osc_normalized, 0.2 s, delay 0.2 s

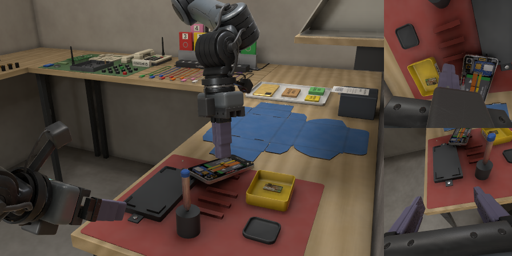R 272 -216 103, 0 82 -57, 100 0 -1, 90. L 388 50 99, 15 -21 -97, -85 47 -23, 0. Base. Camera 641 -583 426, -42 83 -37, 89 45 -2

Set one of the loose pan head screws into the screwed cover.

[0.000, 0.000, 0.000, 0.000, 0.000, 0.000, -0.91, -0.094, 0.057, -0.020, -0.133, 0.146, 0.017, 1.00, 0.000, 0.000, 0.000]
